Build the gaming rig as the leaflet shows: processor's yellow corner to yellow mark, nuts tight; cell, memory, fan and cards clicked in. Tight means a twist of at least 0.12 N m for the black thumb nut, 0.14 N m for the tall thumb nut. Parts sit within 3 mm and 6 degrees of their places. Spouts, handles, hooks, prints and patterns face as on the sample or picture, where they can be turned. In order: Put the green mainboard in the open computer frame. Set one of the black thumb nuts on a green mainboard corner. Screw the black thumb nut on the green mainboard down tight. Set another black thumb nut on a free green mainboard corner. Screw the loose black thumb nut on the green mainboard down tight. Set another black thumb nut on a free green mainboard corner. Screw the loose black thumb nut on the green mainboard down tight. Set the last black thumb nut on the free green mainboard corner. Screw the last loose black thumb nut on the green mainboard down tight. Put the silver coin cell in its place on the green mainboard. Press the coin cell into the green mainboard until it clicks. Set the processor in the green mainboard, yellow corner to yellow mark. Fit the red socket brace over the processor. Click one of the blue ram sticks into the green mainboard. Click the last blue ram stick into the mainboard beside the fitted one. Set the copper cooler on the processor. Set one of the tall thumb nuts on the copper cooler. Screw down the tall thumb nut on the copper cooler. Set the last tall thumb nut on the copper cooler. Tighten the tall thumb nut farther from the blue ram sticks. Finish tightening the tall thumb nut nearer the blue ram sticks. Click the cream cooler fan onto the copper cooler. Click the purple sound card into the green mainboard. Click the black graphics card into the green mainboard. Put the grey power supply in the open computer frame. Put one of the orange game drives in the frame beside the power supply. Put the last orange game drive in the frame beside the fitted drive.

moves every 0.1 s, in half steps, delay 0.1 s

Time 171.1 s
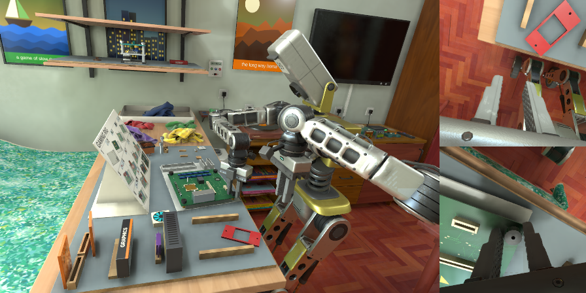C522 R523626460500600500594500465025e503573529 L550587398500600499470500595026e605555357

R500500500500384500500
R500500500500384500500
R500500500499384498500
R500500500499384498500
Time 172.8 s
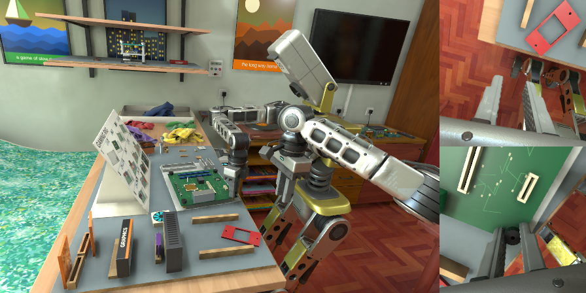C522 R523626460500600500563500578018e503570529 L550587398500600499470500595026e605555357

R500500500500620500500
R500500500500622500500
R500500500500622500500
R500500500500622500500
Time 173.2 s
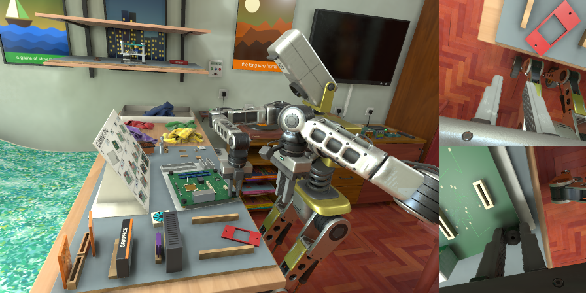C522 R523626460500600500600500501019e503572529 L550587398500600499470500595026e605555357

R500500500500624500500
R500500500500624500500
R500500500500624500500
R500500500500624500500
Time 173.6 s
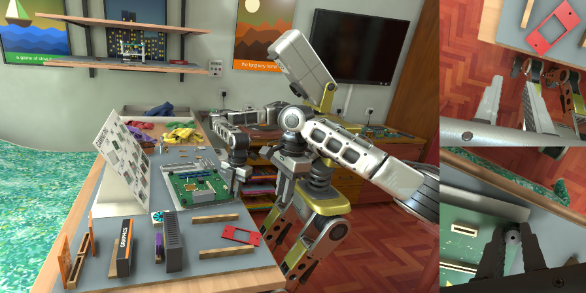C522 R523626460500600500563500423019e504574530 L550587398500600499470500595026e605555357

R500500500500624500500
R498500501500618500500
R498500501502608499500
R500500500502580499500
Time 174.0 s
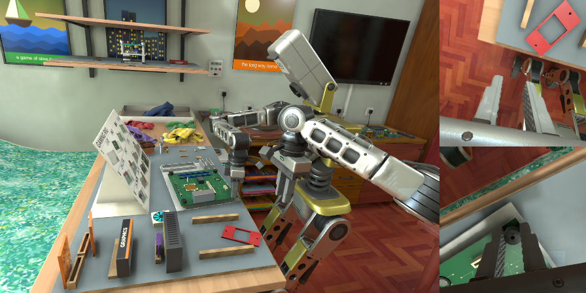C522 R523626460500600500484500401019e504577529 L550587398500600499470500595026e605555357

R500500500500540500500
hold
hold
R500500500500536500500
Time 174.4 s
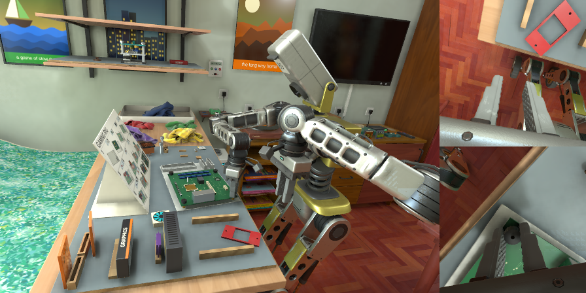C522 R523626460500600500468500405018e504578529 L550587398500600499470500595026e605555357

R500500500500568500500
R500500500500574500500
R500500500500562500500
R500500500500542500500
